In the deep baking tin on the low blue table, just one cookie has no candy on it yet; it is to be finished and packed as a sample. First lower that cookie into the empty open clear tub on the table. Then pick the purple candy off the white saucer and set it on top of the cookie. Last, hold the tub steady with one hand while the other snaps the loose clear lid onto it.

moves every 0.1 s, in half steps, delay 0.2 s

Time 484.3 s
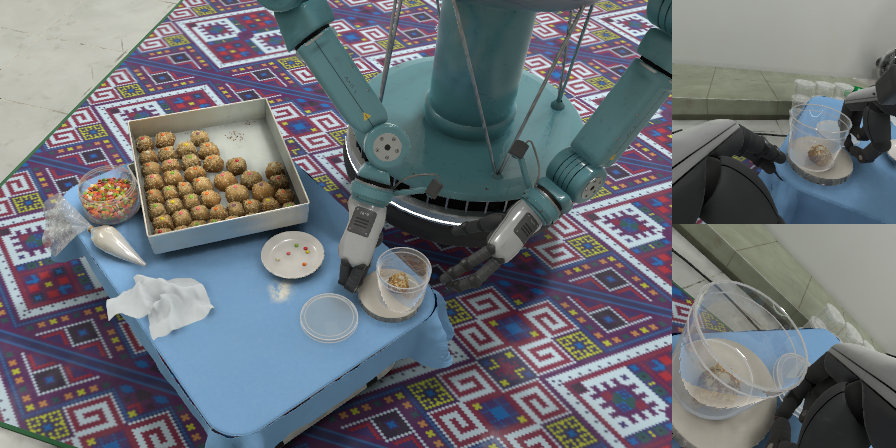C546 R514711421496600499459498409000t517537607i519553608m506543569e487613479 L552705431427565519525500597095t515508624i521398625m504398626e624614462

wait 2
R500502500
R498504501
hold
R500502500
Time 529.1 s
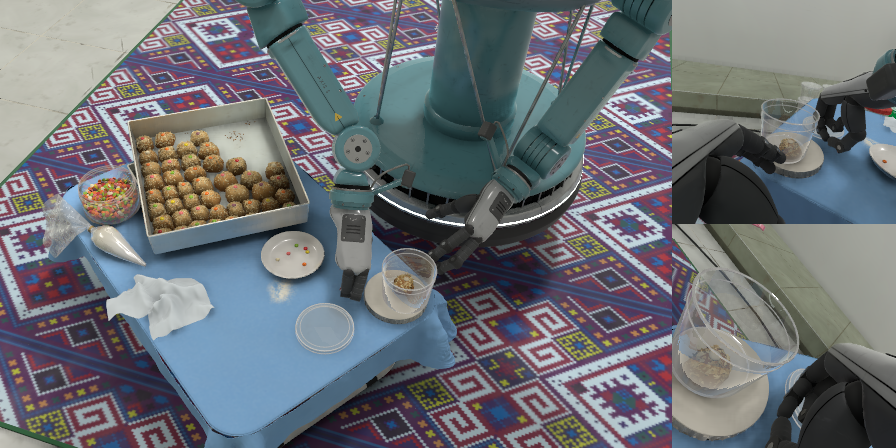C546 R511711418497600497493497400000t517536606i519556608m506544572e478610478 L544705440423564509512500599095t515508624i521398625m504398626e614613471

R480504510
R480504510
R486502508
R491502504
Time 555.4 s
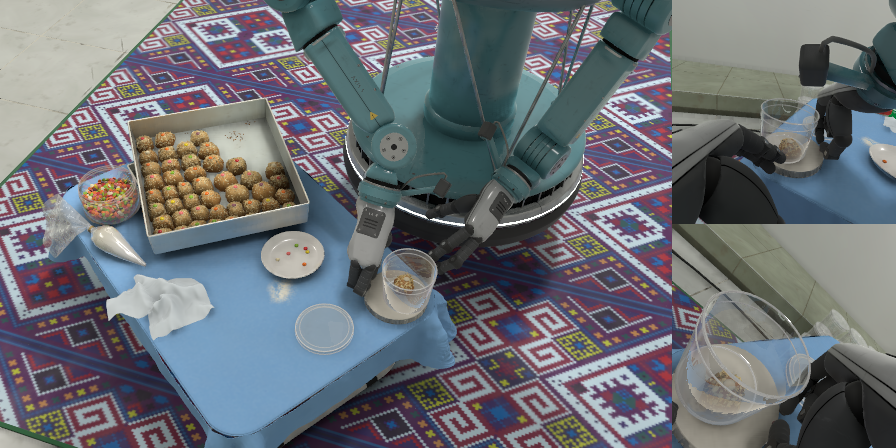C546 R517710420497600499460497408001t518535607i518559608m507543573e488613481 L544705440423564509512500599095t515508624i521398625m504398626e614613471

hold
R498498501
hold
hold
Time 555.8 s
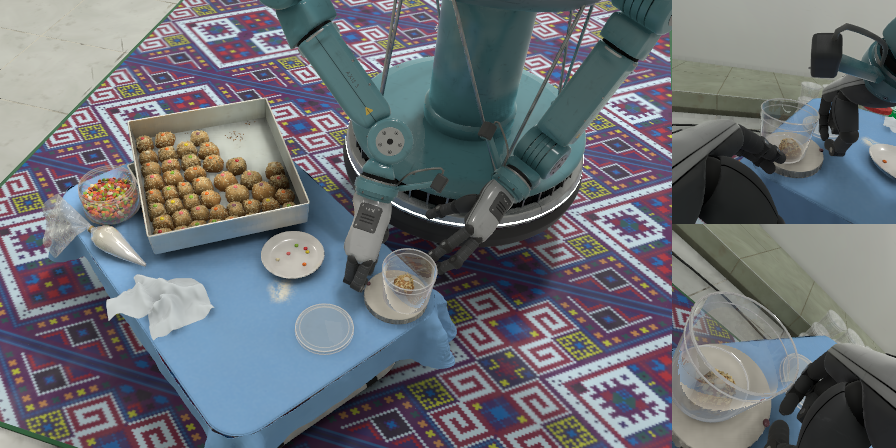C546 R516709420497600499460497408002t518535607i518559608m507544574e487613482 L544705440423564509512500599095t515508624i521398625m504398626e614613471

hold
R494496502
R488492504502502499500
R479486508502506496500e471496508
R474482509502508496500e464494512
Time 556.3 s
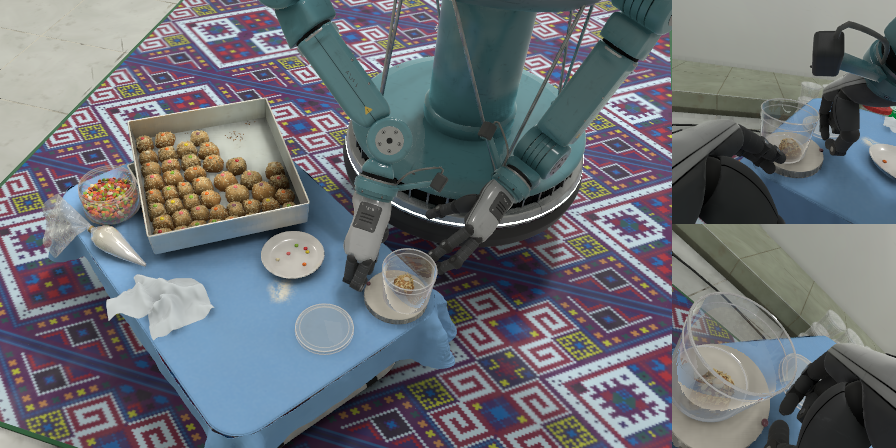C546 R515708421497600499460498408002t518535607i518559608m507544574e485613483 L544705440423564509512500599095t515508624i521398625m504398626e614613471

R469480512500516497500e472496516
R469482512502526499500
R473484510500530500500
R480488510500532500500
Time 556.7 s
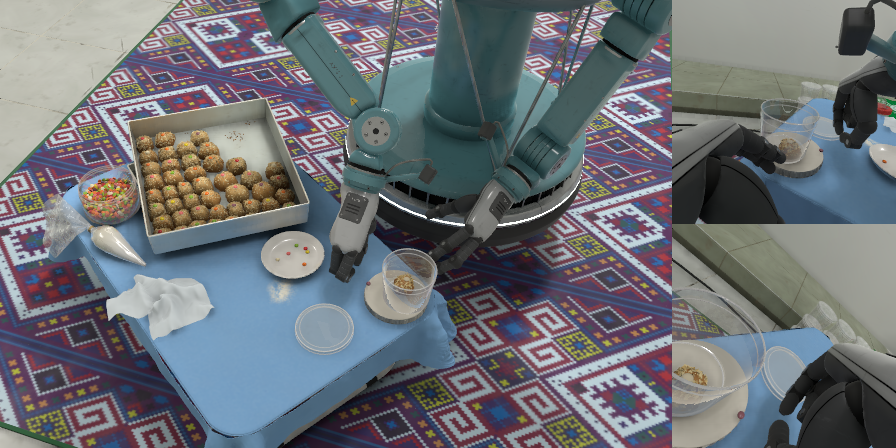C546 R509704423499600500452500412001t518535607i518559608m507544574e479612486 L544705440423564510512500599095t515508624i521398625m504398626e614613471

R483492507500530500500
R488494507500526500500
R492496503500518500500
R494496502500512500500
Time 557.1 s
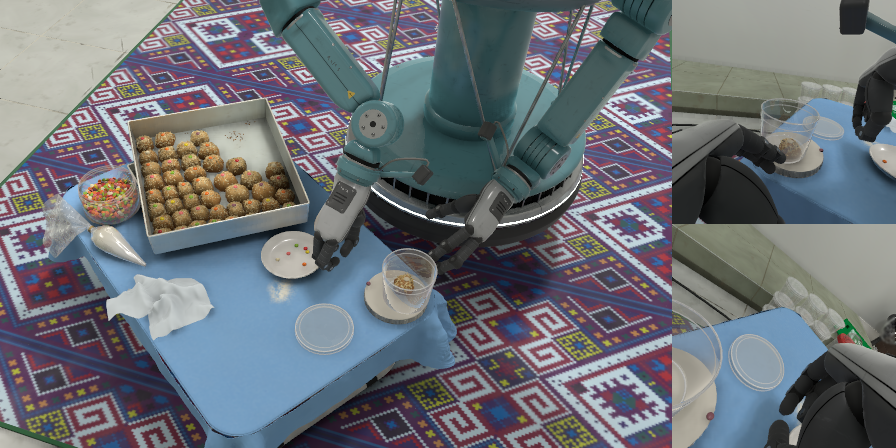C546 R505702425500600500433500425001t518535607i518559608m507544574e481612489 L544705440423564509512500599095t515508624i521398625m504398626e614613471

hold
hold
hold
Rt500499501i499502502
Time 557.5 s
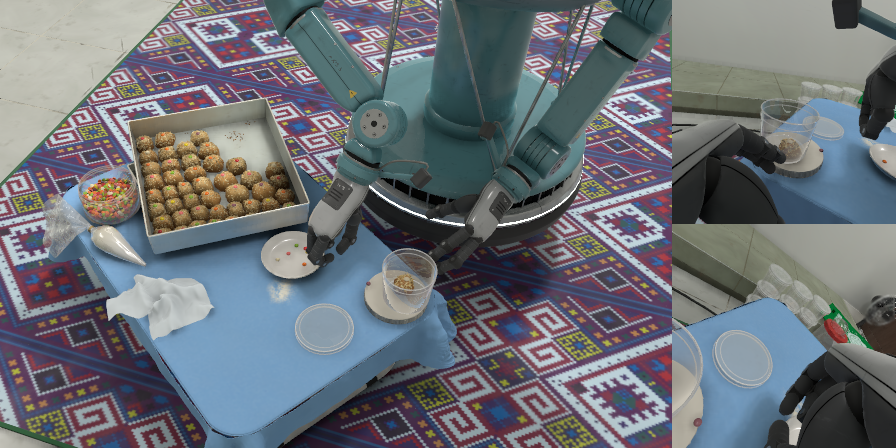C546 R504701425500600500428500431001t518535607i518559608m507544574e482613489 L544705440423564509512500599095t515508624i521398625m504398626e614613471

Rt500492508i497511511
Rt500478516i496528517
Rt501464516i496538513
Rt500463509i499534504
Rt498474502i501518500
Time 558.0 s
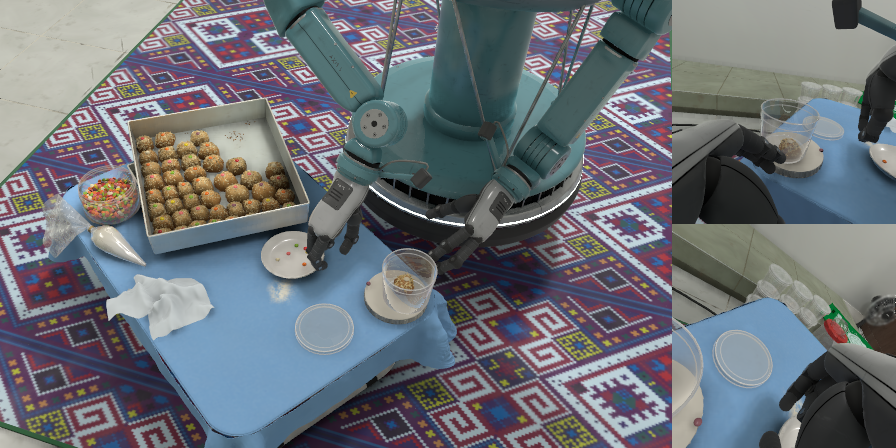C546 R504701425500600500428500431034t518516622i514585625m507544574e482613489 L544705440423564509512500599095t515508624i521398625m504398626e614613471

Rt497487499i502509499
Rt498494499
hold
Rt500502500i500499500
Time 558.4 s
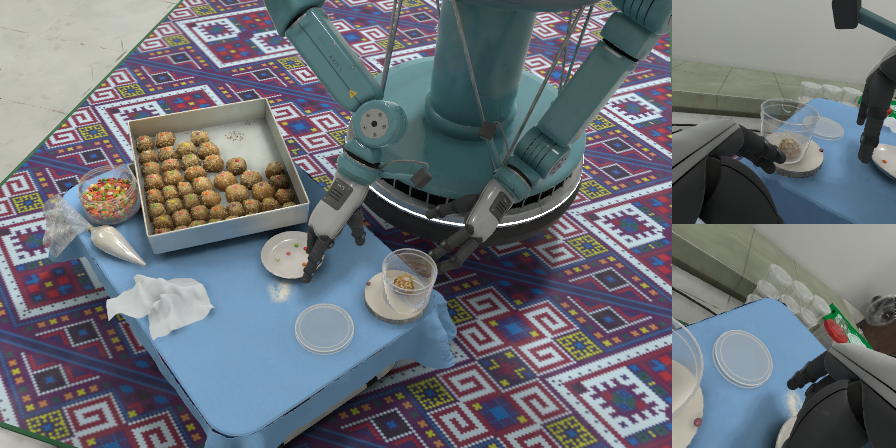C546 R504701425500600500428500430070t516489624i515605624m507544574e482613489 L544705440423564509512500599095t515508624i521398625m504398626e614613471

R500500500500502500500t500508501i500494501
R499500498502504499500t499513501i499489501
R497500500502508496500t500515501i500490500
R497500500501512494500t500513500
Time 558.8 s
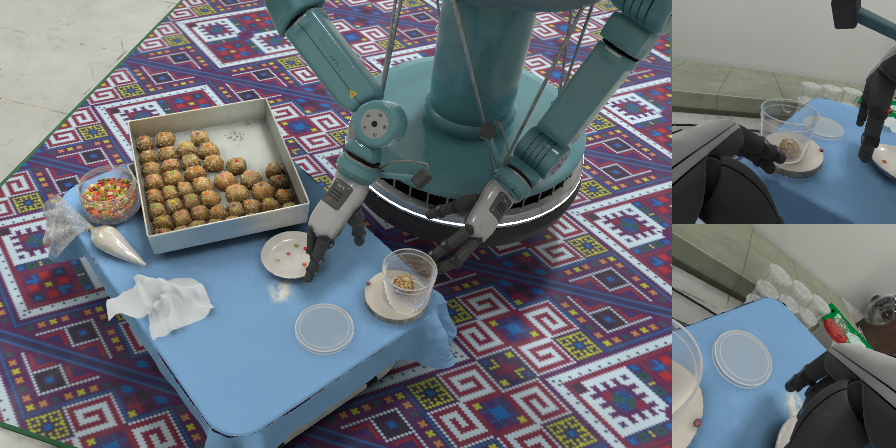C546 R504701425500600501427501432060t516496624i515597626m507544574e482613489 L544705440423564509512500599095t515508624i521398625m504398626e614613471

R498500501502516493500t500512500i500493499
R497500502504518492500t500513500i500489500
R497500502505522489500t500513500i500488500
R494500502503526488500t500510500i500488500
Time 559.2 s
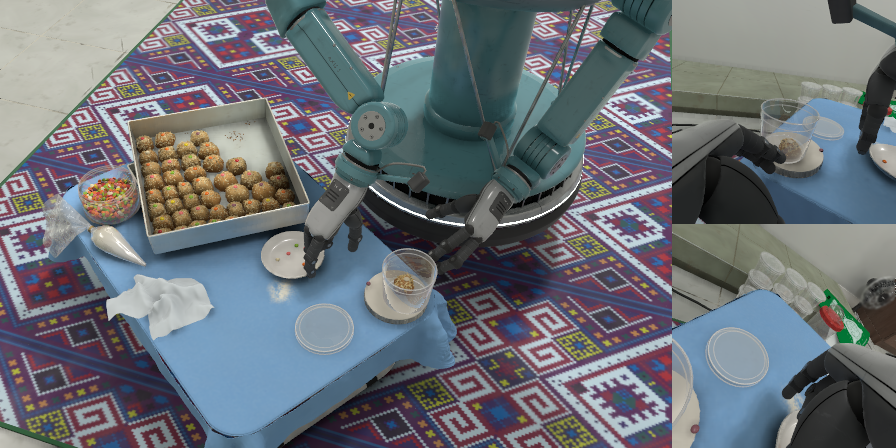C546 R503701425505600502420506440039t515511624i515586625m507544574e483613489 L544705440423564509512500599095t515508624i521398625m504398626e614613471

R496502501505530486500t500509500i500488500e501500494
R496502501507530485500t500508500i500488500
R494500499507532485500t500509500i500487500
R496500501505534484500t500510500i500494500
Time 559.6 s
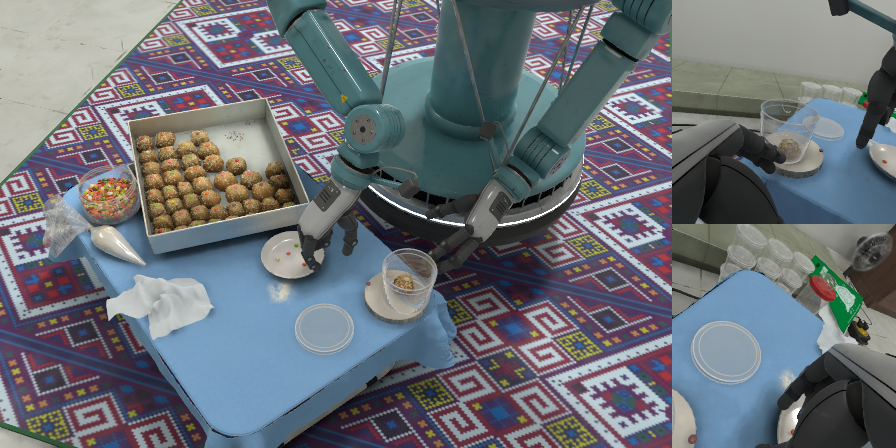C546 R503701426516599503411516458019t515523625i515571626m507544574e483613488 L544705440423564510512500599095t515508624i521398625m504398626e614613471

R498502501505536484500t500504500i500494500
R500504500508536484500t500504500i500496500
R502504499508536484500t500502499i500495499
R503502498505534484500t501509497i502490497m500500498
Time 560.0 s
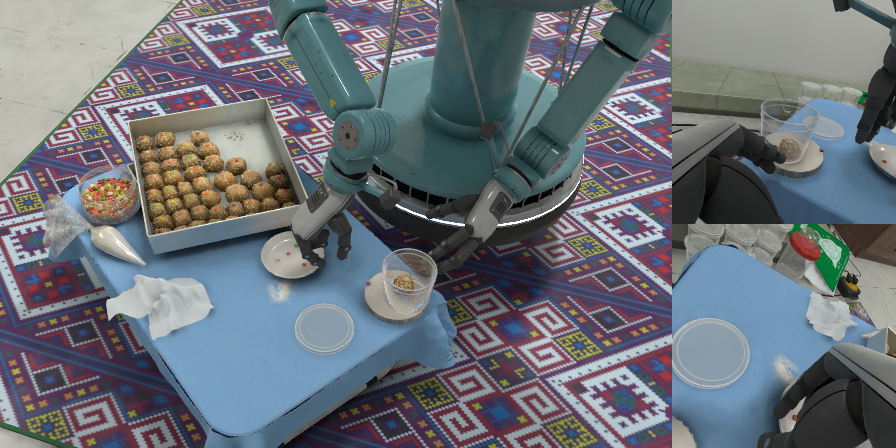C546 R503702426528596502406528483008t515531625i515562626m507544574e486613488 L544705440423564509512500599095t515508624i521398625m504398626e614613471

R506502498502532486500t500502500i500499500m499500500
R508504497503530490500
R512506496501526494500m500500501e512500489
R512506496499524496500
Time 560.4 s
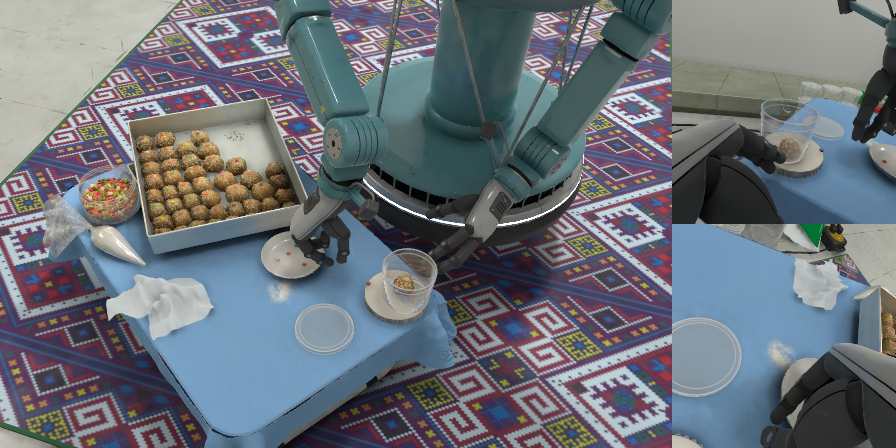C546 R504702425538592497408538506002t516535624i516558625m506544574e489614486 L544705440423564509512500599095t515508624i521398625m504398626e614613471

R512504496499522496500i500501500
R514504495499520496500
R512504496498518497500
R512504496498516497500
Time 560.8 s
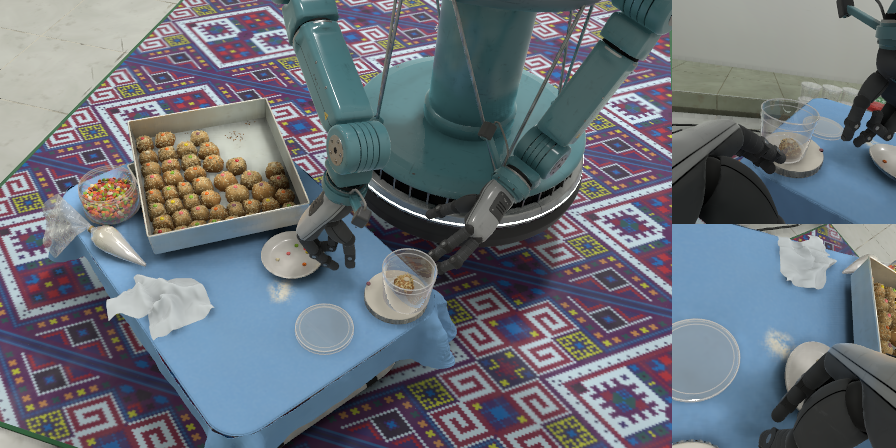C546 R507703424540591490411541521004t515533625i516560625m506544574e492614485 L544705440423564509512500599095t515508624i521398625m504398626e614613471

R509504496500514497500
R508502497500512497500
R506500498499508498500
R504502499500506500500
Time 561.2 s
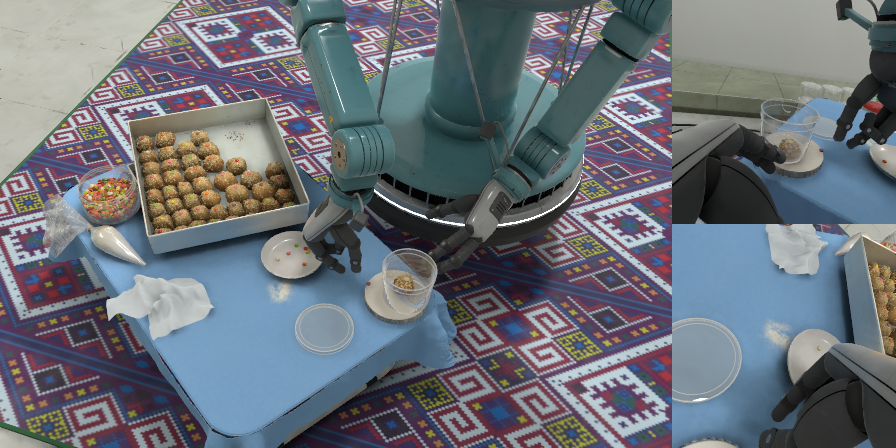C546 R509704423541590485415543530004t515533625i516560625m506544574e494614484 L544705440423564510512500599095t515508624i521398625m504398626e614613471

hold
hold
hold
hold
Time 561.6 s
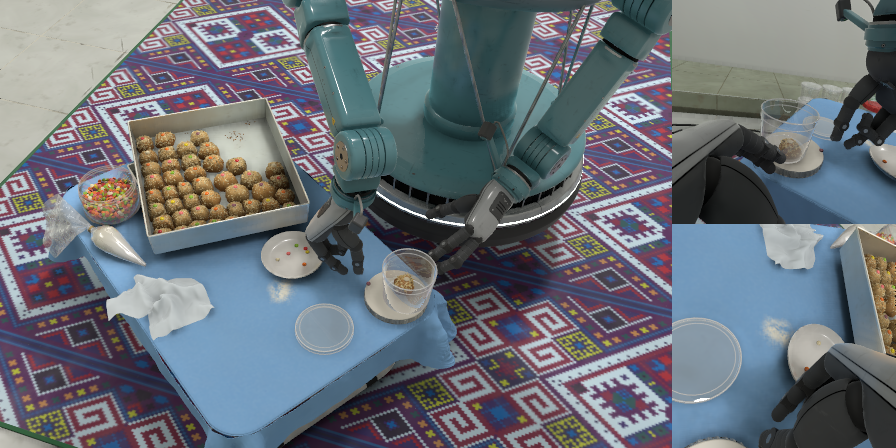C546 R510704423540590484416543533004t515533625i516560625m506544574e495614483 L544705440423564509512500599095t515508624i521398625m504398626e614613471

hold
R502500499
R506502498499500498500
R510504497
R512506496
R515506494499498498500
R517506493
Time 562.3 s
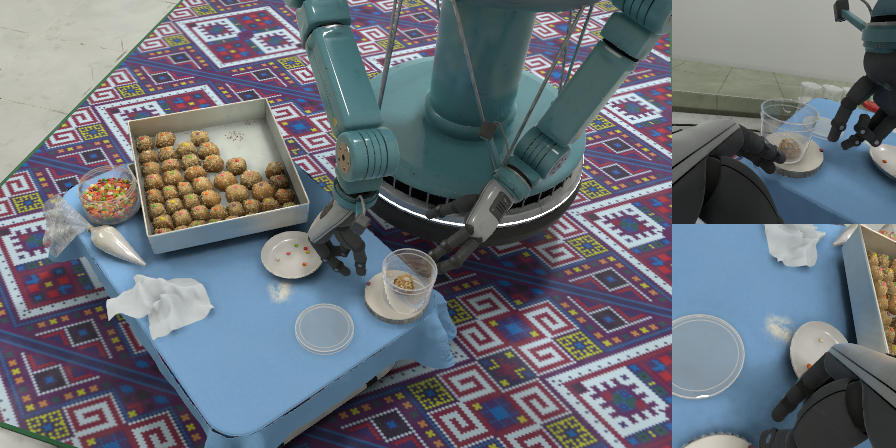C546 R511705422541590484416544532004t515533625i516560625m506544574e496614482 L544705440423564509512500599095t515508624i521398625m504398626e614613471

R516506495500500497500
R514506495
R509504496
R508504497
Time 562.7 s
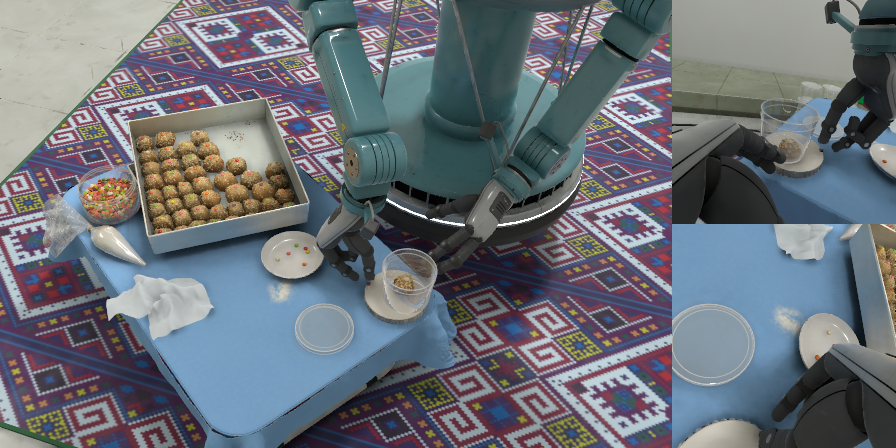C546 R515706421542589484417545532004t515533625i516560625m506544574e498614480 L544705440423564509512500599095t515508624i521398625m504398626e614613471

hold
hold
hold
R500502500
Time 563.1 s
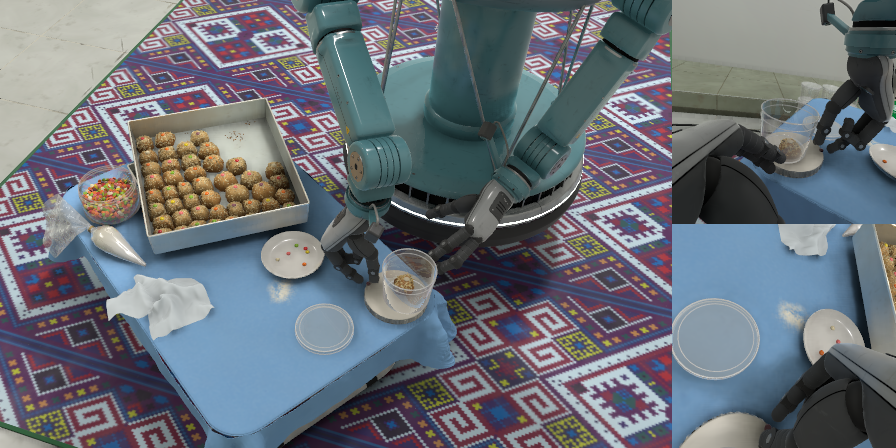C546 R516707421542589484417545532004t515533625i516560625m506544574e499614479 L544705440423564509512500599095t515508624i521398625m504398626e614613471

R500506500
R502508499
R503508498
R503506498
R502504499
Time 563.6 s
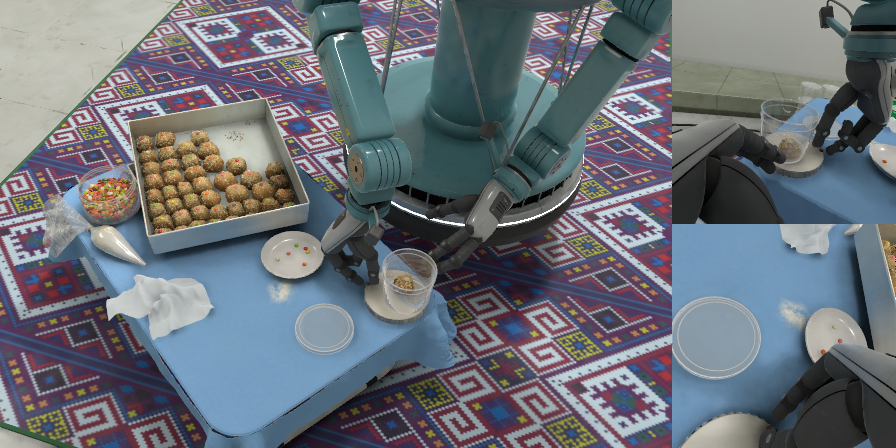C546 R516708420542589484417545532004t515533625i516560625m506544574e500613478 L544705440423564509512500599095t515508624i521398625m504398626e614613471

hold
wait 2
R500502500
R500504500
hold
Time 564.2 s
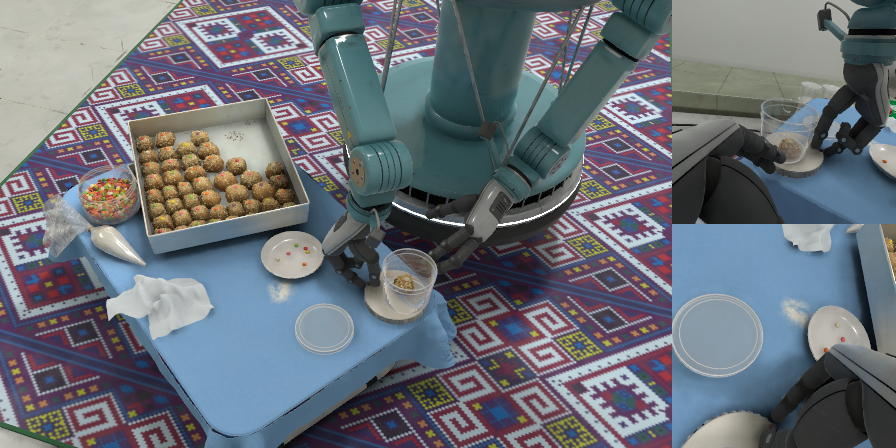C546 R516709420542589484417545532004t515533625i516560625m506544574e500613477 L544705440423564509512500599095t515508624i521398625m504398626e614613471

hold
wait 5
R500502500
hold
R502502499
